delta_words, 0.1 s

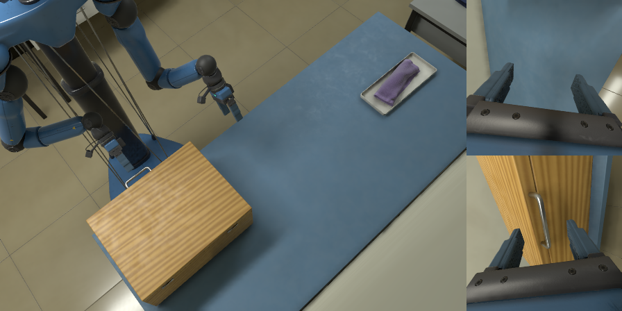R -509 1395 631, 53 57 -63, -37 82 43, 70. L -96 1329 817, 36 82 -44, -52 57 64, 94. Base. Camera 2425, -6 90 43, 100 7 0

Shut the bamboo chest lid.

R left 10 up 5 away 2 open 24 L right 0 B500500500
